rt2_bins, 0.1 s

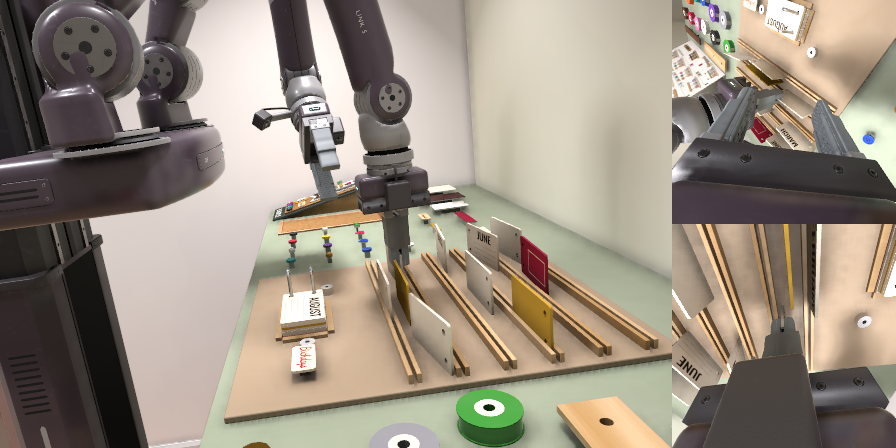R 399 -116 59, 0 0 -100, -100 -4 0, 2. L 319 -5 168, 8 -70 -70, -7 70 -71, 70. Base. Camera 275 -832 292, 5 97 -23, 99 -9 -12

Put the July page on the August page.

0 128 128 136 128 128 128 254 128 128 128 128 128 128 65 128 128 128
